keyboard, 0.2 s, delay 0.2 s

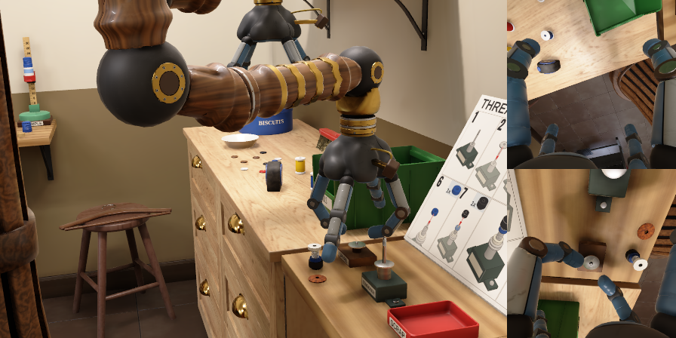R 164 397 1053, -1 100 0, -90 0 44, 38, tips 0 -29 162, 146 0 157, 0 29 163, -146 0 158. L 30 186 1362, 0 100 0, 60 0 -80, 195, tips 0 110 179, 110 0 179, 0 -110 179, -110 0 179. Camera 444, -1 25 97, 100 4 0

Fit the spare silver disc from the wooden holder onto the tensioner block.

-
